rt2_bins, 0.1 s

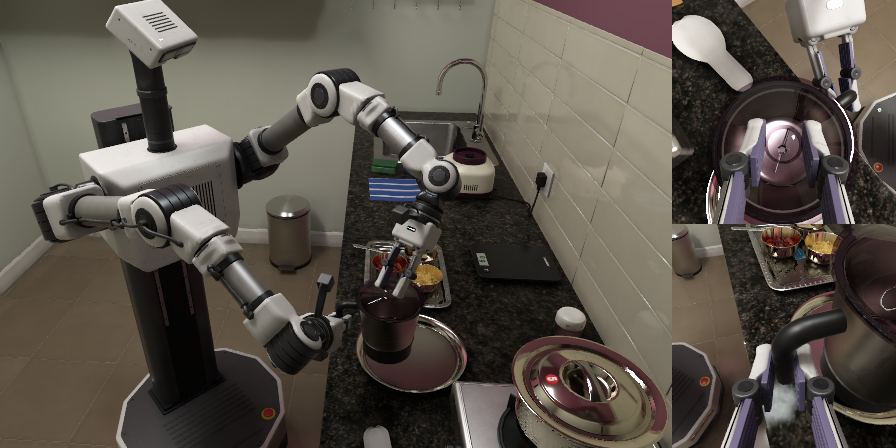R 612 82 140, -39 79 -48, 88 48 7, 14. L 679 151 234, 7 -64 -77, -99 -11 0, 28. Camera 1173 -418 801, -65 57 -50, 66 76 0

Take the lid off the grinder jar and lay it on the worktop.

0 128 128 128 128 128 128 255 128 128 133 128 128 128 255
